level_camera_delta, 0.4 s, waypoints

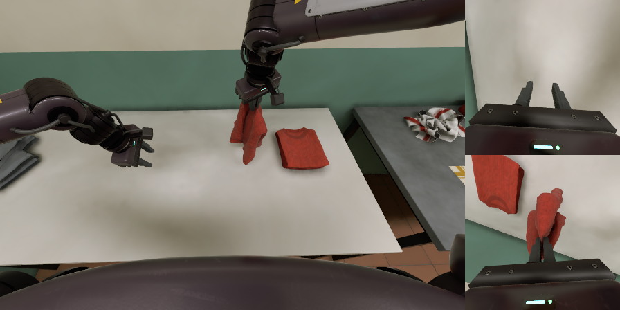R 68 363 449, 1 95 30, -88 16 -46, 4. L -275 476 328, 14 96 26, 1 26 -97, 40. Base. Head 0 54. Camera 638, 0 82 58, 100 0 0

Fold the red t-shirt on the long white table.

R490503515502470490497 L500500500 E500499
